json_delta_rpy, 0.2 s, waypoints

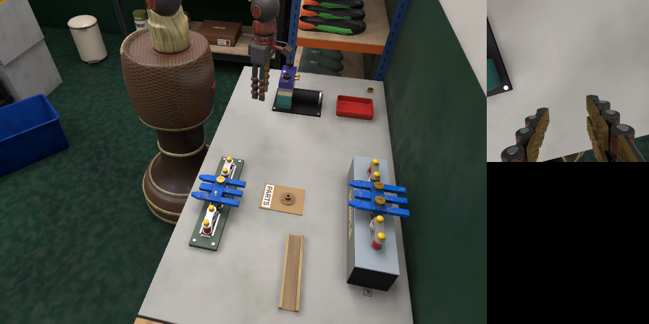R 447 -282 969, 0 -1 -100, -29 -96 1, 44. Base. Camera 544 -1264 1623, -11 69 -72, 99 16 0

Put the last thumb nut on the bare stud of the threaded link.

{"arm": {"position": {"x": 39.2, "y": 28.0, "z": 19.3}, "rotation": {"roll": 0.1, "pitch": -0.2, "yaw": 9.2}}, "base": {"forward": -0.1, "left": 0.3, "turn_left": 0.0}}
